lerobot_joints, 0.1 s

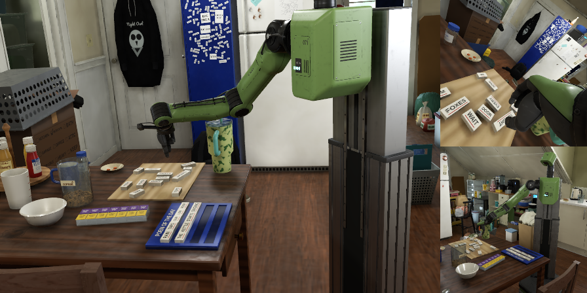R joints 7 45 85 -107 98, 364 -575 139, -12 -12 -99, -35 -92 16, 28, tips 15 26 124, 24 68 125, 6 68 125, -10 40 66. Torso joints 764. Base. Camera 885 1095 653, -39 -88 -28, -90 43 -7
{"j1.pos": 6.6, "j2.pos": 45.1, "j3.pos": 84.9, "j4.pos": -107.3, "j5.pos": 97.5, "grip.pos": 29, "thumb_x.pos": 15.0, "thumb_y.pos": 25.5, "thumb_z.pos": 124.1, "index_x.pos": 23.6, "index_y.pos": 68.1, "index_z.pos": 125.3, "middle_x.pos": 6.3, "middle_y.pos": 68.2, "middle_z.pos": 125.2, "ring_x.pos": -10.0, "ring_y.pos": 39.8, "ring_z.pos": 65.6, "t1.pos": 763.8, "forward.pos": 0.0, "left.pos": 0.0, "turn_left.pos": 0.0}

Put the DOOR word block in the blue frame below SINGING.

{"j1.pos": 11.7, "j2.pos": 44.0, "j3.pos": 72.3, "j4.pos": -100.7, "j5.pos": 99.6, "grip.pos": 31, "thumb_x.pos": 15.2, "thumb_y.pos": 24.1, "thumb_z.pos": 124.6, "index_x.pos": 23.6, "index_y.pos": 69.8, "index_z.pos": 125.3, "middle_x.pos": 6.3, "middle_y.pos": 69.3, "middle_z.pos": 125.7, "ring_x.pos": -10.0, "ring_y.pos": 39.8, "ring_z.pos": 65.7, "t1.pos": 763.7, "forward.pos": 0.0, "left.pos": 0.0, "turn_left.pos": 0.0}
